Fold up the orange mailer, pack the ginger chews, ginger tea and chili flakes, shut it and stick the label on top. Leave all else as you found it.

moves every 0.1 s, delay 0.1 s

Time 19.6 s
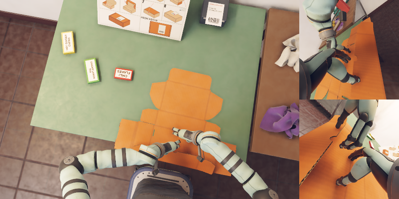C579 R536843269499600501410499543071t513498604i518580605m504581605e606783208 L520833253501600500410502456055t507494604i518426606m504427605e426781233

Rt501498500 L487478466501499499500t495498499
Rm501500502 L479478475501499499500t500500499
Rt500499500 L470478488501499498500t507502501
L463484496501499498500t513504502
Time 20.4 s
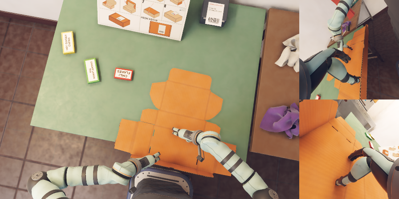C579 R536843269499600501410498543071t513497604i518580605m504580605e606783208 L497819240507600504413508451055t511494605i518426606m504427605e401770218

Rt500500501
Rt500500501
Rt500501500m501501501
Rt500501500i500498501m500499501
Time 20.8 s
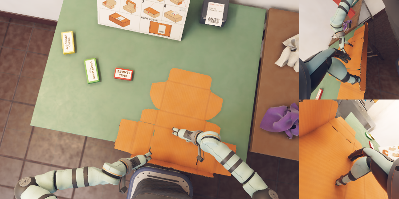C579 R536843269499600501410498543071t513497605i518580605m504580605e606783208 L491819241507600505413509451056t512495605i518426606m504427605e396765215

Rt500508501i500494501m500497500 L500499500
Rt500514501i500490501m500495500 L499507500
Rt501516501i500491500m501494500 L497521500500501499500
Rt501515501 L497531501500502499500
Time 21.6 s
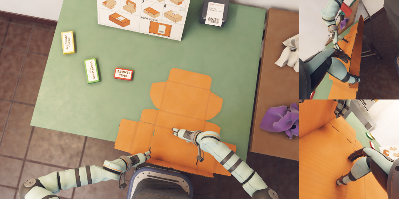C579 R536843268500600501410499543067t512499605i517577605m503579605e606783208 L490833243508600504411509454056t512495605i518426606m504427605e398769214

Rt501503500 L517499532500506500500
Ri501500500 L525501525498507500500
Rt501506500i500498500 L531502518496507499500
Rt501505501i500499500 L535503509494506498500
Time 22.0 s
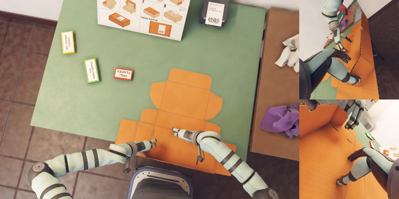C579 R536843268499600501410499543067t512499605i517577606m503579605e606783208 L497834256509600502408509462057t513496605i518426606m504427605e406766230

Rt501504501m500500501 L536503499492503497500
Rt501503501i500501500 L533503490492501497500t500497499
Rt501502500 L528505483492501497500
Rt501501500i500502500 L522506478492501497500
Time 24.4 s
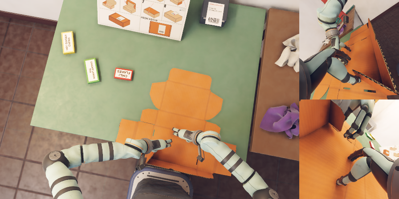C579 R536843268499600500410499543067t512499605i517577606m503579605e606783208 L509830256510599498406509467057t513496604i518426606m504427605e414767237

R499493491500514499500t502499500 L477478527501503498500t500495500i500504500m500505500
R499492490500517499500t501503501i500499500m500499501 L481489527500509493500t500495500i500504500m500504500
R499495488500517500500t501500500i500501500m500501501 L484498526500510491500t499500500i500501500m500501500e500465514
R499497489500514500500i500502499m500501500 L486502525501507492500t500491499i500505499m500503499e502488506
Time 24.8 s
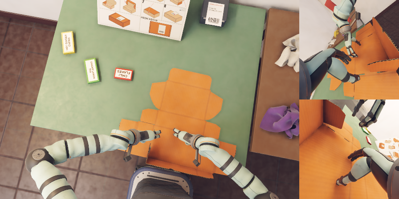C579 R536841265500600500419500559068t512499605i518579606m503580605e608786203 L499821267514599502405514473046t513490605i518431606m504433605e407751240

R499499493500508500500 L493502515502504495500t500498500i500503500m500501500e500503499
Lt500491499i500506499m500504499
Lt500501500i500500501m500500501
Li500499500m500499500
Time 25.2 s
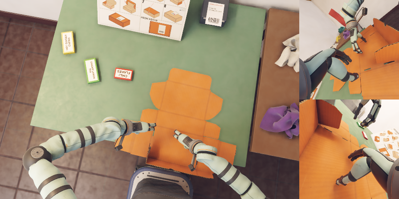C579 R536841263500600500428500570070t513498605i518581605m503581605e607789198 L495822274522598503404522480037t513485604i518435605m504435605e407748241

R501499498500501500500 L500499501500501500500
R501499496500504500500 L497501507500503497500
R500500494501509500500 L493506514500506495500
R499500490501514500500 L490510521501509492500
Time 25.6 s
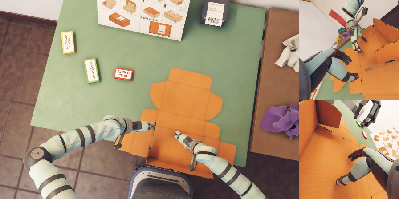C579 R536841262500600500430500571070t513498605i518581605m503581605e607790197 L494823276523597502404523482039t513486604i518435605m504434605e407751239

R499499488500517500500 L490515526501511489500
R498499488500518500500 L493520526501512488500
R498500488500518499500 L497524524501512488500e542538503
R498500488500518499500 L500526522502511489500e553533508
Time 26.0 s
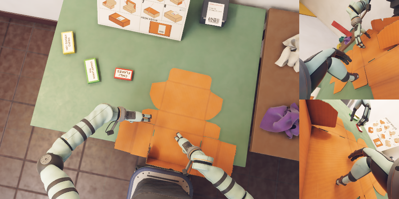C579 R535841258499600500449500586070t513498605i518581605m503581605e602796188 L490829286538593498407538498040t513486604i518435605m504434605e414768236

R499499489501518500500 L502524517502510491500e560520514
R498499488501518500500 L503514507501506495500e542507512
R498500488500517500500 L502504501e517501505
R498507492500510499500
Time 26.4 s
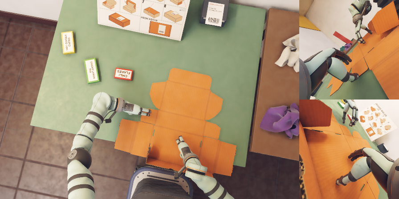C579 R535841253499600500475500597070t513498605i518581605m503581605e593802177 L491839293551586493415551511040t513487604i518435605m504434605e435778240

R498513496 L500498499
R500510499500500500500
Rm501500501
hold
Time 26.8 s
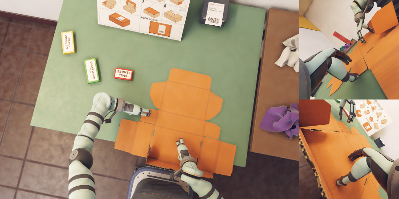C579 R534843251500600501484499599071t512498605i518581605m503580604e589803174 L491839293550586494414550512040t513487604i518435605m504434605e436778240

hold
R501508497505500499500t500501500m501501502
R501507496511500497500 L501499500
R501507495513499497500t500502500
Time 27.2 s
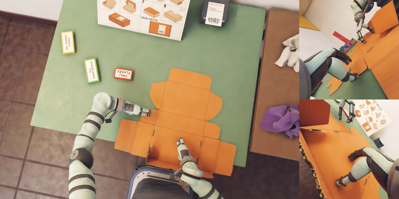C579 R534843252500600504484496599071t513497604i518581605m503579605e589804173 L491839293550586494414550511040t513487604i518435605m504434605e436778240

R501508496513499498500
R501508497509499498500m501502501
Rt500502500m501502501 L502499500
Rt500502501m501502501 L507499499e503504497
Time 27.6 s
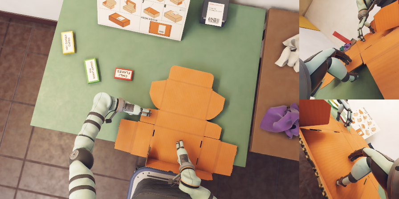C579 R534843251504598520484481597071t513497604i518581605m503580605e590804168 L491839293550586494414550512040t513487604i518435605m504434605e437778240

L514499498e506507495
Rt500502501 L517499498e507507496
R502509500499499500500 L515499498e507507496
R502510501495500501500 L510497499e504505497
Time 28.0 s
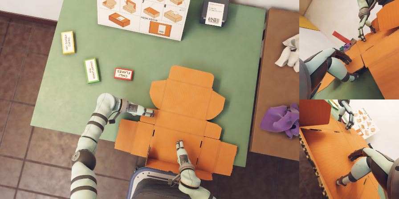C579 R534842251504598520484481597071t513498605i518581605m503580606e590804168 L496839292550587494414550512040t513487604i518435605m504434605e439780239

R502510502490500502500 L506495500e501502498
R502510503487499503500 L506494501500503502500e502498503
R502510502488499503500 L508493501500505505500e503495506
R502510500493499501500t501502500 L513486499502504510500
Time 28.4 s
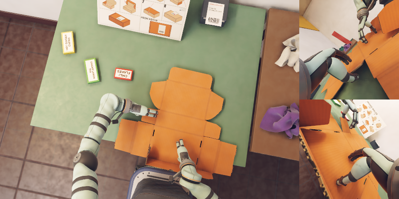C579 R534843251501600507484494599071t512498605i518581605m503580605e589804172 L499838292549587493414549513041t513488604i518435605m504434605e440781239

R501509499 L519480496503501514500
R501508498499499500500 L525481493503500516500t500498500
Rm501503501 L530487492504500517500t500498501
L533494492504500516500
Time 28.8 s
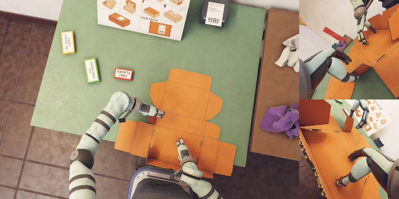C579 R534843251500600501484499599071t513498604i518581605m503581605e589804173 L506832291530595494406531517041t513488604i518434605m504434605e437778241

L534501492503500515500t500497500
L533509493503500515500t500497500
L529515493502500513500t500497500
Rm501502502 L522518494501500507500
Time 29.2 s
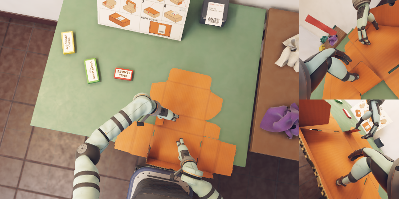C579 R534843251500600501484499599071t513498604i518581605m504581605e589804173 L520833288507600499402507518041t513487605i518434605m504434605e445774246

L515517496501500502500
L508510498
Lt500498499
Rt500502501 Lt500499499
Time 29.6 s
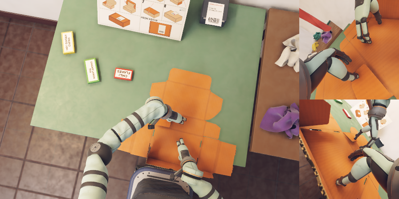C579 R534843251500600502484498599071t513498604i518581605m504581605e589804173 L527840286500600500402500518039t513486605i518434605m504434605e454775246

hold
Rt499503501
Rm500502501 Lt500501500
hold
Rt499502500
hold
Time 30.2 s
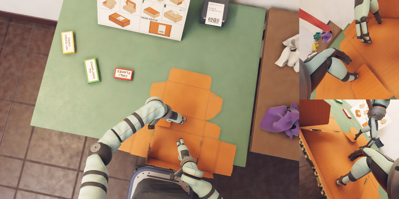C579 R534843251500600501484499599070t513498605i518581605m504581605e589804173 L527840286500600500402500518039t513486604i518434605m504434605e454775246

Lt500501500
Lt500502500
hold
L498497501
Rm500502502 L489485503
L478473506
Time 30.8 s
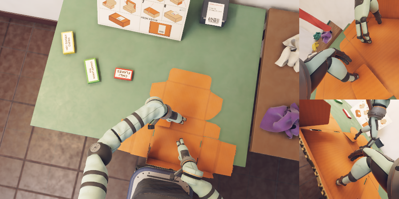C579 R534843251500600501484499599071t513498605i518581605m504581605e589804173 L526839287500600500402500518040t513487604i518434605m504434605e453775246

L471473507
R500505499t499503500i500496500m500498501 L470478507
R500486499499494500500t500505500i500494500m500496500e510497506 L479476504
R502464499500489501500i500494500e516494511 L492473498t500503500i500497500m500497500
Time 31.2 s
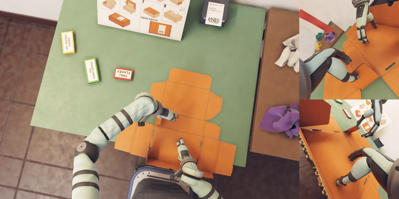C579 R534843251500600502484498599070t513498605i518580605m503581605e589804173 L515829289500600501402500518041t513487604i518434605m504434605e441771247

R510452501501487501500t500504500i500496500m500496499 L511482482499496501500t500508500i500491500m500492500
R518453499502486501500t500505500i500495500 L525496467500492501500t500514500i500486500m500487500
R526463489502486501500t501518499i499487500m500494500 L526514464500491500500i500488500m500488500
R531473477502486501500t500503500i500498500m500498500 L522528468500490499500m500493500
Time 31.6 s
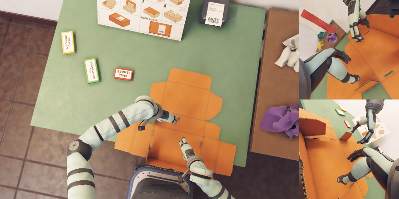C579 R538826252499600503467496594058t513504605i518573605m503576605e598801177 L518823283499600500401499512056t513495604i518426605m504426605e436769247

R531485466502487501500t500496500i500504500 L518538474500490499500t500503500i500498500
R530495459501487501500 L513541479500491500500
R530498456501486501500 L507530488500494500500
R528498459502487501500 L501518495
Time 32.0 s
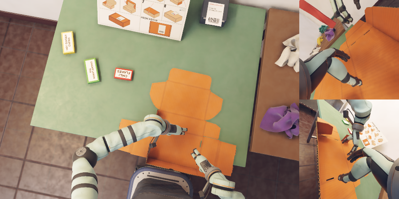C579 R552819239496600506449493586054t513507605i518572605m503574605e617792166 L526838271500600500400500497070t513502604i518419605m504420605e440779241

R516499474501492501500 L499513499
L499511500
L498508500
R499499500
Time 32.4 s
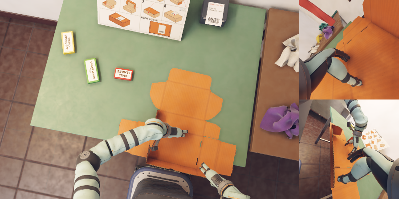C579 R560819228494600508439490579056t513505605i518573605m503574605e628782155 L527843270501600500400501495070t512503604i518420605m504421604e442782238

L498508500m499498501
Lm499497502
hold
Lt501499501
R500500502 Li500499500m499496502
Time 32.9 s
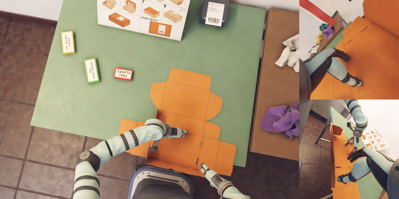C579 R559819227494600507439491579056t513505605i518573605m503574605e628782155 L527843270501600501400501495070t512503604i518420605m504421604e442782238

R501501503 Lt501498501
R500500503 Lt501498500m499495502
hold
Li500501500m499494502
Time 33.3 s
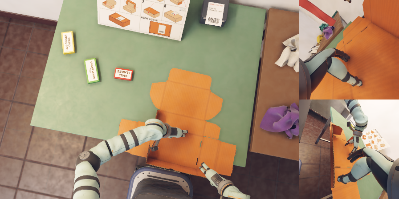C579 R559819228494600507439491579056t513505605i518573605m503574605e628782156 L527843270501600501400501495070t512503605i518419605m504421605e442782238

hold
R500504499 Lm499494501
R498517493 L498510500m499493501
R497529490
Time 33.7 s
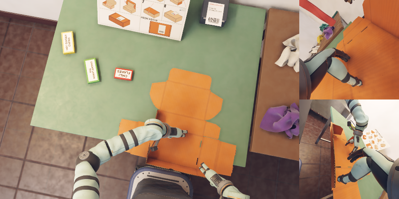C579 R559821227494600507439491579056t513505605i518573605m503574605e628782155 L527843270501600501400501495069t512502604i518420605m504421605e442782238

R499534498
R502530511 Lm499493501
R507513525500498500500 Lt502498500m499493501
R508499534500496500500
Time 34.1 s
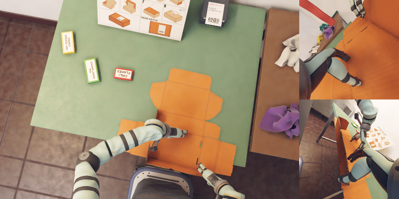C579 R559834228494600507439491579056t513505605i518573605m503574605e624785152 L527843270501600501400501495069t512502604i518420605m503420605e442782238

R502496537500494500500 L499510501m499492502
R493498535499493500500
R483501532497493502500 Lt502498501m499492501
R475502527496494505500t499502500 Lt502498501
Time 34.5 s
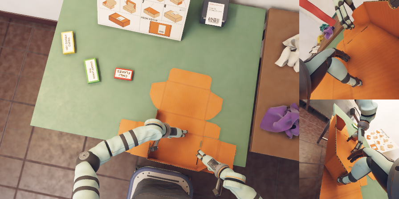C579 R558834243494600506432491573058t513503605i518573605m503574605e626784169 L527843270502600501400502495069t513502604i518420605m504421605e442782238

R470502519495496506500t499503500 Lm499491501
R468504510494498506500
R467506501494499507500t500503500 Lm498490501
R469507494494500507500t501503500
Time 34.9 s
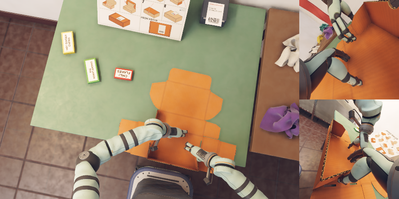C579 R544836249485599497429491570057t512504604i518573605m503574605e620787183 L527843270501600501400501495069t513502604i518420605m504421605e442782238

R475508488495500505500t501503500
R483507486497499503500
R492504492t501502500 Lm497489501
R498500498
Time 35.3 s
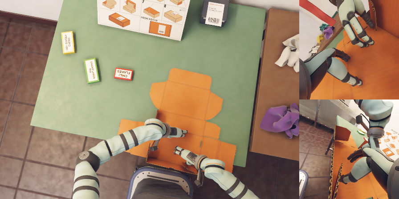C579 R534839244479597490429491569055t512506604i518573605m503574605e614791183 L527843270501600501400501496069t513502605i518420605m504420605e442782238

Rt502500500
hold
Rt502499500 Lm497489500
hold
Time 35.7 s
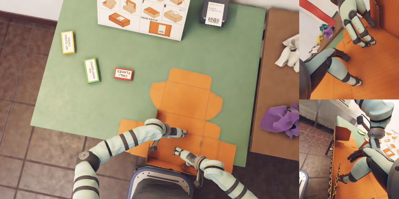C579 R534839243479597490429491569054t512507604i518573605m503574605e613792183 L527843270501600501400501496069t513502605i518420605m504420605e442782238

Rt501498500 Lm497488500
Rt501498500
hold
Rt501498500
Lt501499500
Rt501498500
R505497504501501499500
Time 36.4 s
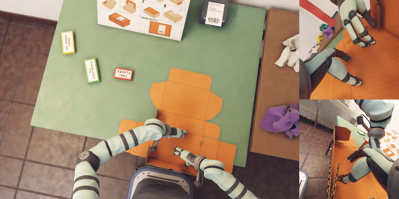C579 R534839243479597490429491569056t513506604i518573605m503574605e614792183 L527843270501600501400501496069t513502605i518420605m503419605e442782238

R518488512504501496500t501498500 Lt501500501
R531479515508501492500e516490498
R536473504510501490500t500499500
R536470497509501490500t499505500i500496500m500496500 L499508499499499501500t501501500m498491500
